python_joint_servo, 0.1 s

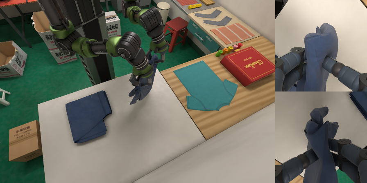R joints -15 -4 120 6 -81 170, 455 -107 317, -6 -3 -100, -89 -44 7, 4, tips 0 -9 141, 12 11 144, -12 13 145. L joints -32 -6 122 -25 -90 -139, 410 66 317, -7 -2 -100, 96 26 -7, 3, tips 0 7 141, 12 -12 145, -12 -13 145. Torso joints 841. Base. Camera 666 -397 865, -30 40 -87, 74 67 5
right.servo_j([-0.270, -0.068, 2.102, 0.113, -1.412, 2.971])
right.gripper.move(0.004)
right.move_thumb(0.000, -0.009, 0.141)
right.move_index(0.012, 0.011, 0.144)
right.move_middle(-0.012, 0.013, 0.145)
left.servo_j([-0.552, -0.102, 2.138, -0.444, -1.572, -2.432])
left.gripper.move(0.003)
left.move_thumb(0.000, 0.007, 0.141)
left.move_index(0.012, -0.012, 0.145)
left.move_middle(-0.012, -0.013, 0.145)
torso.move(0.841)
base.move(0.000, 0.000, 0.000)

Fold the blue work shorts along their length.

right.servo_j([-0.284, -0.053, 2.084, 0.115, -1.411, 2.968])
right.gripper.move(0.000)
right.move_thumb(0.000, 0.011, 0.131)
right.move_index(0.012, -0.007, 0.136)
right.move_middle(-0.012, -0.008, 0.135)
left.servo_j([-0.536, -0.107, 2.144, -0.444, -1.574, -2.431])
left.gripper.move(0.000)
left.move_thumb(0.000, -0.012, 0.130)
left.move_index(0.012, 0.007, 0.136)
left.move_middle(-0.012, 0.007, 0.136)
